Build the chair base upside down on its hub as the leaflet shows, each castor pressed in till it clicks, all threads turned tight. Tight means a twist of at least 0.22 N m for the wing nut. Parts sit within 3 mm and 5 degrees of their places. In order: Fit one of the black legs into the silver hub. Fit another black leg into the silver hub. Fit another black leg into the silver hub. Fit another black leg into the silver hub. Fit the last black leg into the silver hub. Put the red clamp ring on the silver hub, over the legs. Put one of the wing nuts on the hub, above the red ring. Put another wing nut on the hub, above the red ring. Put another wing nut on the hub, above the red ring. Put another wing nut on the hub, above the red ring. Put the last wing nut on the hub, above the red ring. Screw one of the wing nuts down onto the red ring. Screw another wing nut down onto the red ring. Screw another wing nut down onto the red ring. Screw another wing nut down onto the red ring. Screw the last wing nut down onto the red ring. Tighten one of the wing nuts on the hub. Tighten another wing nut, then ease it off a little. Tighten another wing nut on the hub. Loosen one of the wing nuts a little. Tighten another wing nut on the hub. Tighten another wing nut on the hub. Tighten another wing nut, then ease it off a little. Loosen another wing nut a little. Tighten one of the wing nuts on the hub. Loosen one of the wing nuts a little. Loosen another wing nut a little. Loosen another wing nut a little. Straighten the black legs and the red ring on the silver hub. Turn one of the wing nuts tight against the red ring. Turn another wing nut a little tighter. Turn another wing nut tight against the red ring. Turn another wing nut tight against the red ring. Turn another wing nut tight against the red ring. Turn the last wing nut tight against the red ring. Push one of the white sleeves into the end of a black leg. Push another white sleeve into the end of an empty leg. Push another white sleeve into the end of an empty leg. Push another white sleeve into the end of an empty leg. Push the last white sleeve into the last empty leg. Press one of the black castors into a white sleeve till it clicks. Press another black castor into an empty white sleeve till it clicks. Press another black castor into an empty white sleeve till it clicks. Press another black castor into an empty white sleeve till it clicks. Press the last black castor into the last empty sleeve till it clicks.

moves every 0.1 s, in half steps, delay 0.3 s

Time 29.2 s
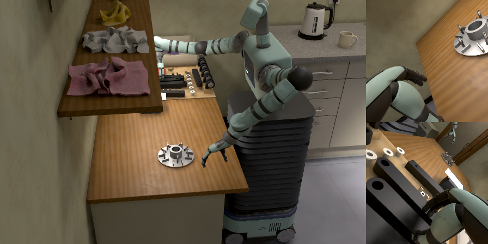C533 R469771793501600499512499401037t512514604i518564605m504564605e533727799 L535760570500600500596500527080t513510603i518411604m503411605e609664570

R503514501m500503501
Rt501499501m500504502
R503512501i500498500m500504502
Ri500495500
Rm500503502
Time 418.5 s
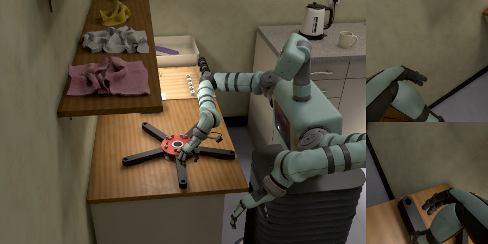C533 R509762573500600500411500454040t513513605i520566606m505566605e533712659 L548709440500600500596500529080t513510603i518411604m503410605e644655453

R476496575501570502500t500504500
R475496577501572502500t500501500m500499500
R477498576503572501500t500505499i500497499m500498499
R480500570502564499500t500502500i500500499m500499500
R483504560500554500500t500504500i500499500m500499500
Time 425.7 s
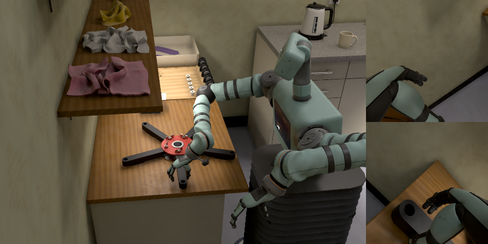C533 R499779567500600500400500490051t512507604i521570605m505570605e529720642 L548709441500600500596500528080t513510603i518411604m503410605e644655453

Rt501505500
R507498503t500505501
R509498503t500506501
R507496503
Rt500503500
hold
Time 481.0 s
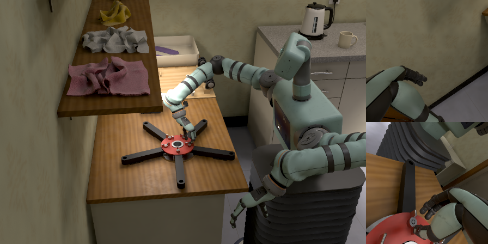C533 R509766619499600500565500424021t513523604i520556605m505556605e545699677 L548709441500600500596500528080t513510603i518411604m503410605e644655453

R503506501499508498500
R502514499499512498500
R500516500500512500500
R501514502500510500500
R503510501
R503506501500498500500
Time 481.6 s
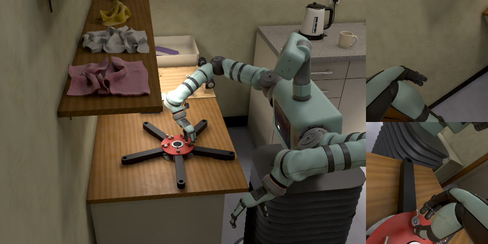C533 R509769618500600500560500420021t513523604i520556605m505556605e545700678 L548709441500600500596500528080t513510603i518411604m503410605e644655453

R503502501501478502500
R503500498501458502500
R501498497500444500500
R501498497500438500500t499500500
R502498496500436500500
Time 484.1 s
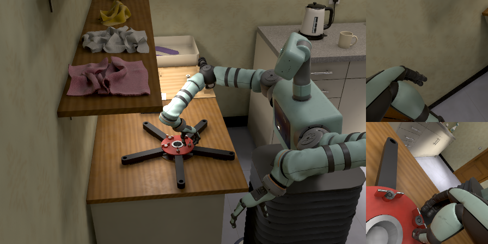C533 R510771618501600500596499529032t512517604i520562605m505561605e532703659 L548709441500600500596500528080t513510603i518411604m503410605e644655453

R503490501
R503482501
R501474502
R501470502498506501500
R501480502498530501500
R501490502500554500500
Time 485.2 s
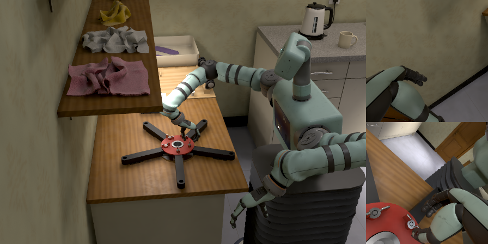C533 R510765618500600500599500487032t513517604i520562605m505561605e535699665 L548709441500600500596500528080t513510603i518411604m503410605e644655453

R502496503497568499500e530490537
R501496502497568499500
R499494506498568501500
R496488515498566501500
R493482525498566501500
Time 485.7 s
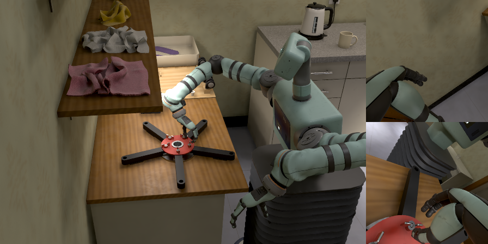C533 R510764619500600500570500429032t513517604i520562605m505561605e543697675 L548709441500600500596500529080t513510603i518411604m503410605e644655453

R490480531500566500500
R489480530499564498500
R489480530497564499500
R489480530498566501500e542468522
R489480530498566501500e540466516
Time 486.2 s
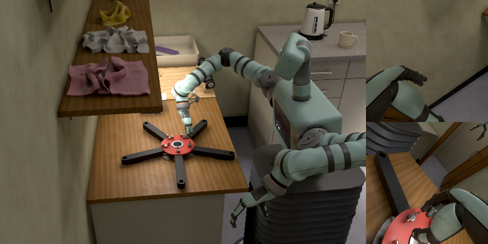C533 R507761624500600501513501401032t513517604i520562605m505561605e555692686 L548709441500600500596500528080t513510603i518411604m503410605e644655453

R489480530498562501500
R491482526500556500500
R490482521500550500500
R494488516500540500500
R496490512500528500500
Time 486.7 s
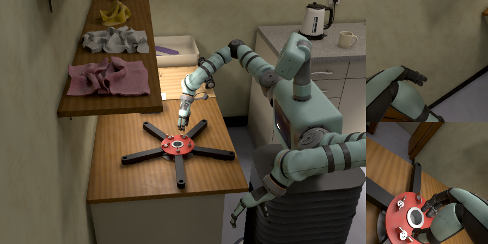C533 R504756632500600499453499412032t513517604i520562605m505561605e567684692 L548709441500600500596500528080t513510603i518411604m503410605e644655453

R499492506500514500500
R501496502
hold
hold
R495504493500514500500
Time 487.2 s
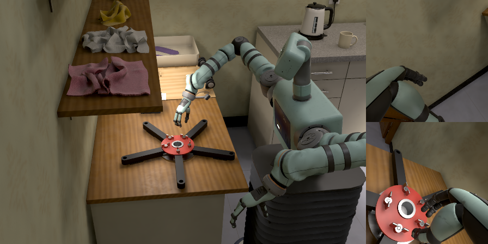C533 R502754636500600500431499428032t513517604i520562605m505561605e571681693 L548709441500600500596500528080t513510603i518411604m503410605e644655453

R487510485500530500500
R477512477501542502500
R471516472501554502500
R467518467500562500500
R463520467501566502500
R462520466499568503500e430532458
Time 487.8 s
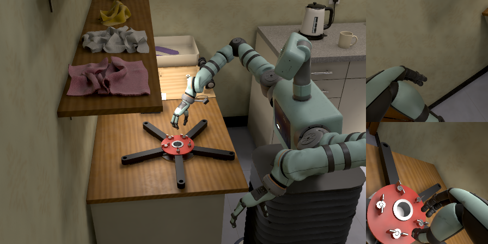C533 R499756633500600500418500443032t513517604i520562605m505561605e567683691 L548709441500600500596500529080t513510603i518411604m503410605e644655453

R463518464499566503500t500502500i500498500m500497500e429530449
R469518468501560502500t500505500i500495500m500495500e432530443
R474516472501554502500
R481514479503542501500t500502500i500499500m500499500
R485512486503528501500t500506499i500498499m500497499
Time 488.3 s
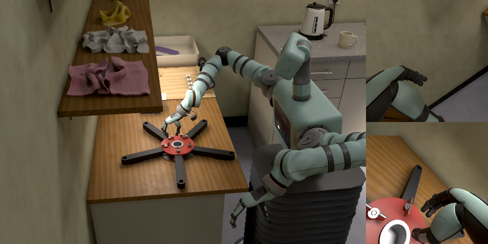C533 R488762623500600499400500501031t513518604i520561605m505561605e550691682 L548709441500600500596500528080t513510603i518411604m503410605e644654453

R493506493501514502500t500499500i500499500m500499500
Rt500504499i500497500m500497499
Rt500499501i500500501m500501501
R504496502500500500500t500502500i499500500m500499500
R501498502t500498500i500501500m500501500
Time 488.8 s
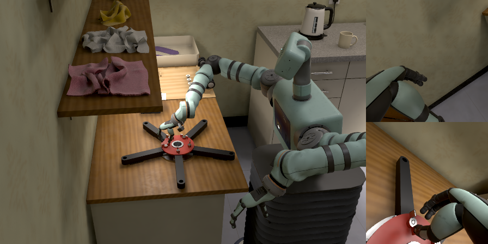C533 R482767618499600500406499535020t513524604i520557605m505556605e540696671 L548709441500600500596500528080t513510603i518411604m503410605e644654453

R501504502500502500500t500499500
R503512501499504498500
R503514501
R503514501500502500500
R503512501
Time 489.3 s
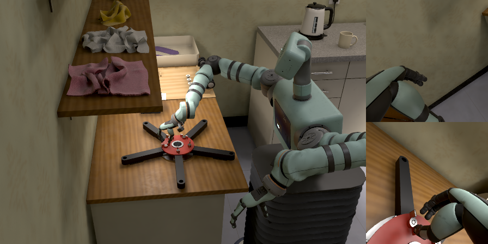C533 R483767618499600500407499536020t513523604i520556605m505556605e540696671 L548709441500600500596500528080t513510603i518411604m503410605e644654453

R503508501500496500500
R501502502500478500500
R499498503500456500500
R501498504500442500500
R499496506499436498500i500499500
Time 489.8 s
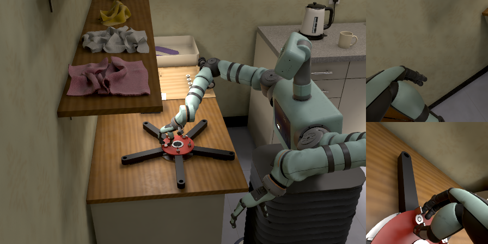C533 R483771618500600500407500536021t513523604i520557605m505556605e539699670 L548709441500600500596500528080t513510603i518411604m503410605e644654453

R499496506499434498500t498500500e521482524
R499498503498434501500t495501500
R500498500497432499500t493501500
R501498497499430498500i501497499
R502498496500432500500t491501500i501496500
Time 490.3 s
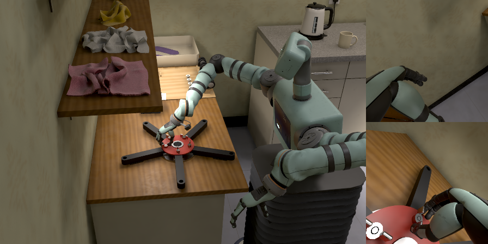C533 R482771619501600501401501484023t520521605i519558606m505556605e545696677 L548709441500600500596500529080t513510603i518411604m503410605e644655453

R503498498498434501500t490501499i502496499
R502498499498432501500t490501499i502495499
R502498499500434500500t493501499
R502496499498446501500
R502496499498460501500
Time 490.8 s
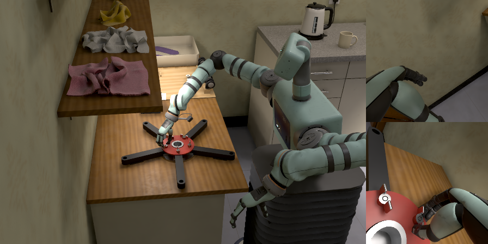C533 R482771618501600501426501433022t515522605i519558606m505556605e546693678 L548709441500600500596500529080t513510603i518411604m503410605e644655453

R502496499500478500500t500501500
R503498501500498500500t501498500i500501500m500503500
R502498503500524500500i500502500
R502496503500542500500t503497500i499503500e503466505
R504492499500540500500t503496500i499505500m500503500
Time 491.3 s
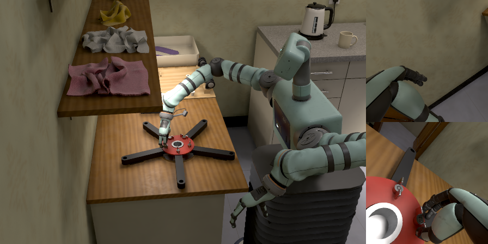C533 R481771618500600500467500406021t508522604i521555605m505556605e544701677 L548709441500600500596500528080t513510603i518411604m503410605e644655453

R504490499500530500500t503497500
R503494501500516500500i500503500
hold
hold
R501484502
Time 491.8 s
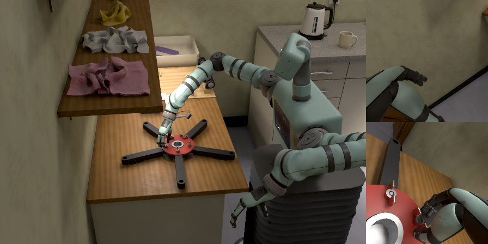C533 R482771618500600500443500418028t511519604i520559605m505560605e545694678 L548709441500600500596500529080t513510603i518411604m503410605e644655453

R502470499t500496500i500503500m500503500
R504464492500504500500t500491500i500509500m500509500
R509468484500508500500
R516476463500518500500
R523484441500528500500
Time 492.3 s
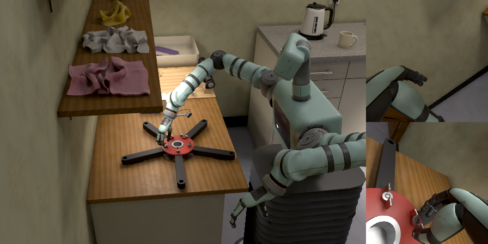C533 R482768618500600500439500421032t512517604i520562605m505562605e546692678 L548709441500600500596500528080t513510603i518411604m503410605e644655453

R530490424500536500500
R534496411500542500500
R534496401501548502500
R537496395499552503500
R536496397498552501500
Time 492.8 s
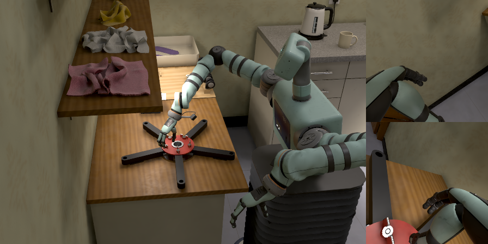C533 R487763605501600500424501435048t512509604i520570605m505570605e543686674 L548709441500600500596500529080t513510603i518411604m503410605e644655453

R534498404498548501500
R531508418499540503500e459512397
R526526436500530500500e471516411
R516534460500520500500
R510540483500512500500
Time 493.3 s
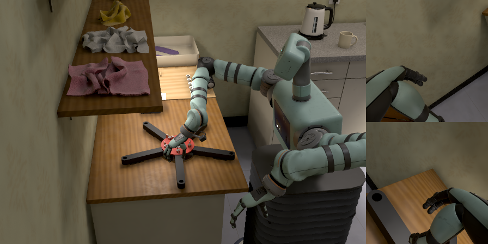C533 R496763577500600500403500476048t512509604i520570605m505570605e529691652 L548709441500600500596500529080t513510603i518411604m503410605e644655453

R504528495
hold
hold
hold
hold
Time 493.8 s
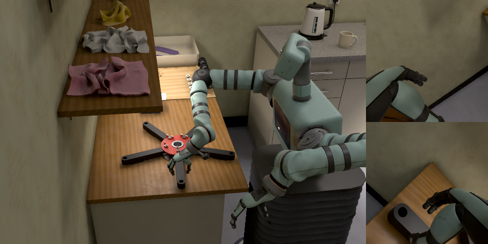C533 R499772567500600501400500494048t512509604i520570605m505570605e524697637 L548709441500600500596500528080t513510603i518411604m503410605e644655453

hold
R501498504
hold
hold
R504506502
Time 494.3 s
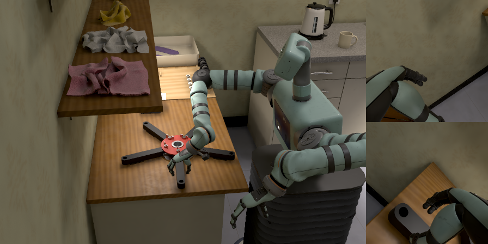C533 R499772567500600501400500493048t512509604i520570605m505570605e524697637 L548709441500600500596500529080t513510603i518411604m503410605e644655453

R506518501
R504520502
R503518505
R502516503
R501510502
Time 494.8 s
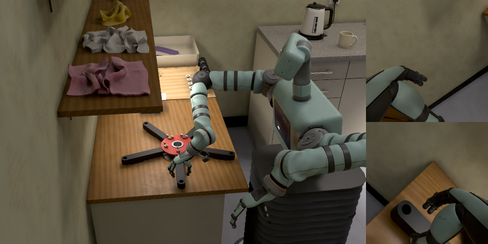C533 R500775567500600501400500493048t512509604i520570605m505570605e524699637 L548709441500600500596500528080t513510603i518411604m503410605e644655453

R496504501
R490500500
R488498501
R489498502
R492498503
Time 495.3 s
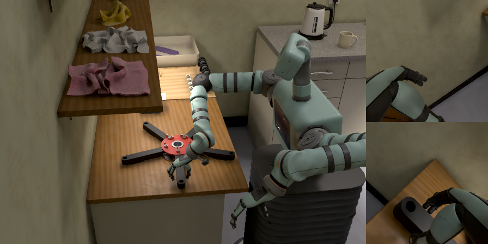C533 R499778567500600501400500493048t512509604i520570605m505570605e524702637 L548709441500600500596500528080t513510603i518411604m503410605e644655453

R494496502
hold
R498498501t500504501
hold
Rt501506501
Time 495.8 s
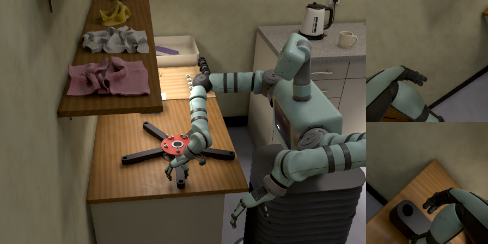C533 R496778567500600501400500493052t512506604i520570605m505570605e524703637 L548709441500600500596500528080t513510603i518411604m503410605e644655453

R507498503t501507500
R511498502
R508498502t500506500
hold
hold
hold
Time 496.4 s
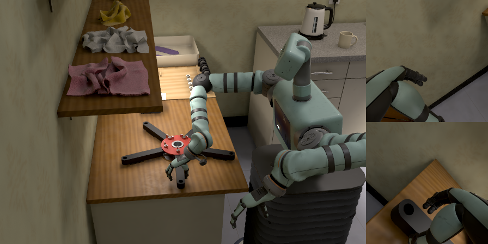C533 R497778567500600500400500493049t513509605i520570605m505570605e524703637 L548709441500600500596500528080t513510603i518411604m503410605e644655453

R503498501498502501500t501502500
R498498501
R494498502
R491498501t501501499
R494498502
R497498502
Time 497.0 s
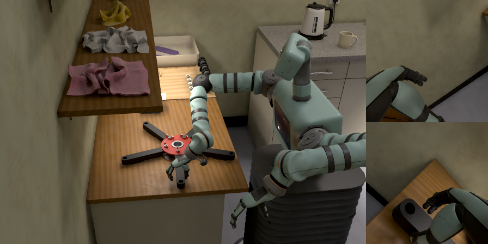C533 R497779567500600500400500494047t513510605i520570605m505570605e524703637 L548709441500600500596500528080t513510603i518411604m503410605e644655453

R497496502
Rt500505500
hold
R506498501t500506500
R511498502
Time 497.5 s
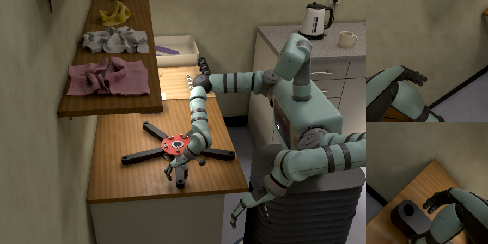C533 R496779567500600500400500494051t513507604i520570605m505570605e524703636 L548709441500600500596500528080t513510603i518411604m503410605e644655453

Rt500506500
R504496502
Rt500503501
Rt500502501
R501496502t500501500
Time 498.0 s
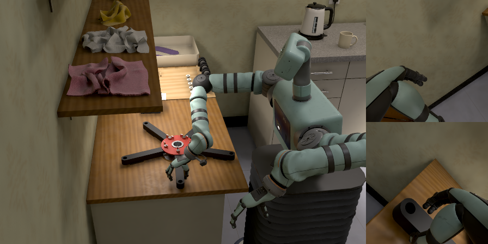C533 R497779567499600500400499494047t513511604i520570605m505570605e524703637 L548709441500600500596500528080t513510603i518411604m503410605e644655453

R501486502
R501472502t499500500e498478501
R501464502e498472501
R501464502t500499500
R501476502
Rt500498499
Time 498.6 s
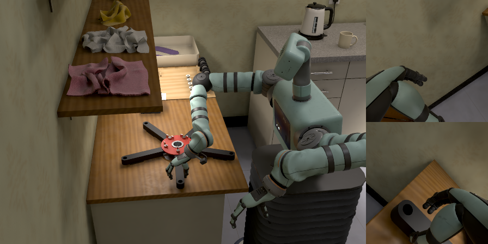C533 R497776567499600500400499494047t513511605i520570605m505570605e524701637 L548709441500600500596500528080t513510603i518411604m503410605e644655453

hold
Rt500499500
hold
Re503534512
Re510570525
R502498503e517584525
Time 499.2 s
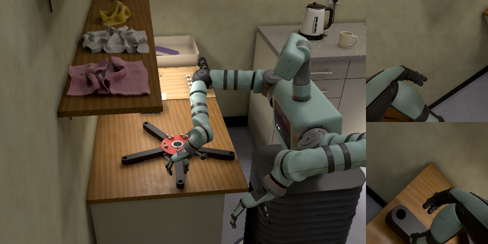C533 R497771567499600500400499494048t512509604i520570605m505570605e524697637 L548709441500600500596500528080t513510603i518411604m503410605e644655453

Re520586518
Re525588512
Re528588505
Re520558501
hold
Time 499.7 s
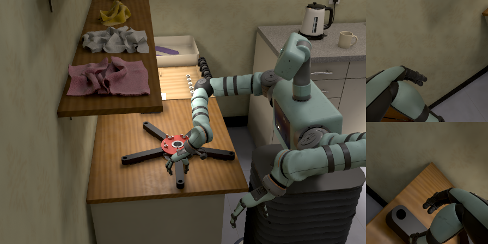C533 R497771567500600500400500494049t512509604i520570605m505570605e527714642 L548709441500600500596500528080t513510603i518411604m503410605e644655453

hold
hold
R502478506500492500500t500503500i500496500m500497500
R502460511500484500500t500509500i500491500m500491500
R501460519500472500500t500512500i500488500m500488500
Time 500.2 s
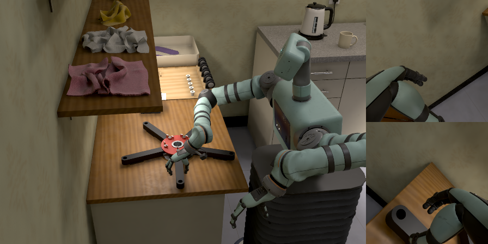C533 R497771567500600500400500494049t512509604i520570605m505570605e531726643 L548709441500600500596500529080t513510603i518411604m503410605e644655453

R501468526500458500500t500505500i500495500m500495500
R502478535500444500500t501504499i499498500m500499500
R500488539499436498500t500501500i500499500m500498500
R501494540499434498500t500503500i500496500m500496500
R501496540500432500500t500503500m500496500
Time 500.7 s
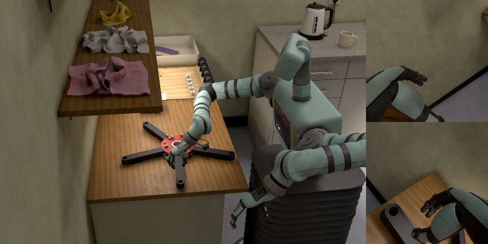C533 R497764570499600500404500473029t512518605i520560605m505560605e532721651 L548709441500600500596500528080t513510603i518411604m503410605e644655453

R501498540500432500500t500504500i500499500m500499500
R500498539499432498500t500501500i500499500m500499500
R498498540499432498500t500502500i500499500m500498500
R498498540499434498500t501507498i499496499m500496499
R501498540499432498500t500500501i500500501m501500500
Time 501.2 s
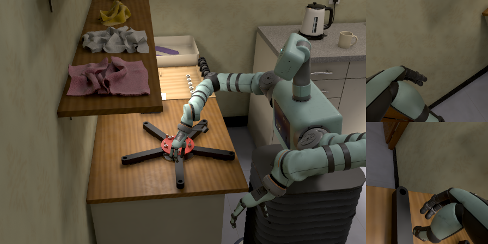C533 R497762581499600501439500421023t513522604i520557605m505557605e539715668 L548709441500600500596500528080t513510603i518411604m503410605e644655453

R501498540499432498500t500498500i500501500m500501500
R502498538500432500500
R502498538500432500500
R502498538502432499500
R502498538502430499500
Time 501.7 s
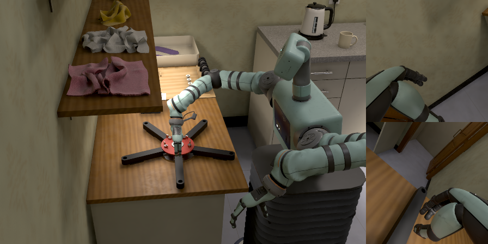C533 R497762592500600500500500400019t513524604i520556605m506555605e541714671 L548709441500600500596500528080t513510603i518411604m503410605e644655453

R503500539502432499500
R502500538502434499500
R501504533502442499500
R502508528502452499500
R502514521503464501500
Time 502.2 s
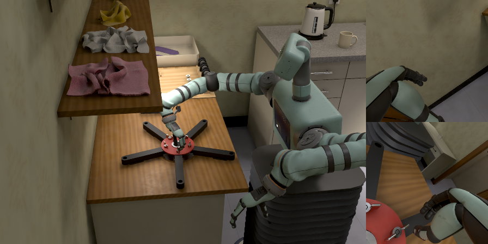C533 R497763602499600499561500420021t513522604i520556605m505556605e537714664 L548709441500600500596500528080t513510603i518411604m503410605e644655453

R502516513503478501500
R503510508502488499500
hold
R503498501
hold
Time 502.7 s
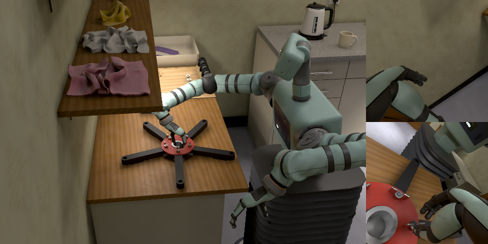C533 R497766609500600499587500451021t513522604i520556605m505556605e534715659 L548709441500600500596500528080t513510603i518411604m503410605e644655454

hold
hold
R501504502501502502500
R501512502
R501514502
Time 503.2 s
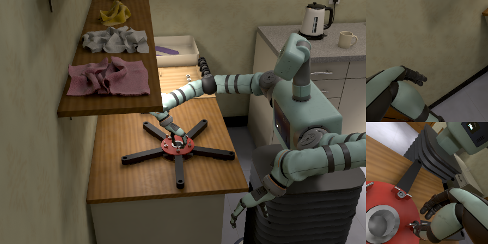C533 R497766609500600500588500453021t513522604i520556605m505556605e533715658 L548709441500600500596500529080t513510603i518411604m503410605e644655454

R501514502
R503512501
R503506501501504502500
R503502501501524502500
R504500502498544501500
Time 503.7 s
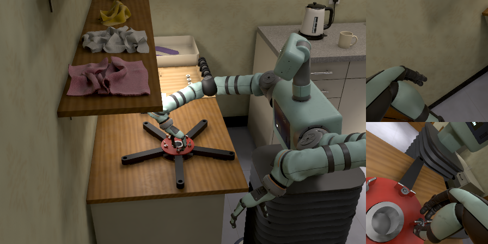C533 R497770609500600500588500452021t513522604i520556605m505556605e534717658 L548709441500600500596500528080t513510603i518411604m503410605e644655454

R504496502498560501500
R503496501498572501500
R503498501498576501500t501503500m500498500
R502498499498576501500t501508499i500497500m500496499
R502496499497576499500t502512497i499495499m500493498
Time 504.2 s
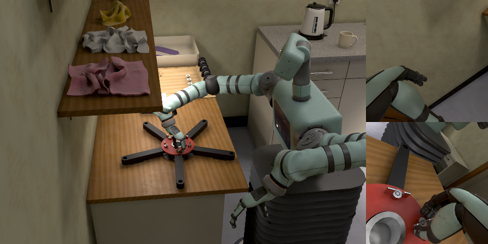C533 R497771609499600501564501423022t512522604i520556605m505557605e538719664 L548709441500600500596500528080t513510603i518411604m503410605e644655454

R502496499497576499500t502510498
R502498499498576501500t503507498m499494498
R502498499498576501500t502504499i501501500m499496498
R501498497498576501500t503503500i501502501m498496499
R501498497498574501500t504502500i501503501m498496499
